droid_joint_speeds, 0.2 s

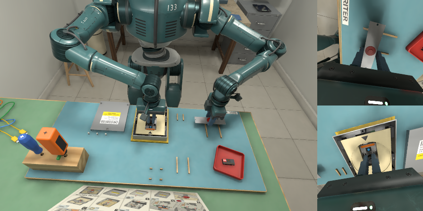R joints 91 12 -109 94 -91 71 -98, 419 0 70, 1 0 -100, 0 -100 0, 10. L joints 61 62 -76 116 -108 84 -37, 391 268 63, 1 -1 -100, 100 1 1, 35. Torso joints 403. Base. Camera 827 26 662, -64 1 -77, -4 100 4

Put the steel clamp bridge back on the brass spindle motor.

[0.26, 0.24, 0.08, 0.31, 0.18, 0.12, 0.01, 1.00, 0.22, -0.52, 0.07, 0.12, 0.08, 0.41, 0.55, 0.99, 0.003, 0.000, 0.000, 0.00]
